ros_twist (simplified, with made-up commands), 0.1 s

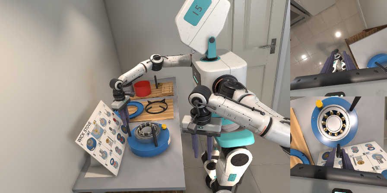R 586 0 174, 0 0 -100, 43 90 0, 24. L 220 420 257, 0 0 -100, 92 -39 0, 37. Base. Camera 335 972 829, 10 -89 -45, -98 -2 -18

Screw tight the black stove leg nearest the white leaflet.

right_twist: {linear: {x: 0.000, y: 0.000, z: 0.000}, angular: {x: -0.01, y: 0.01, z: 2.11}}
right_gripper: {position: 0.024}
left_twist: {linear: {x: 0.000, y: 0.000, z: 0.000}, angular: {x: 0.00, y: 0.00, z: 0.00}}
left_gripper: {position: 0.037}
cmd_vel: {linear: {x: 0.000, y: 0.000}, angular: {z: 0.00}}
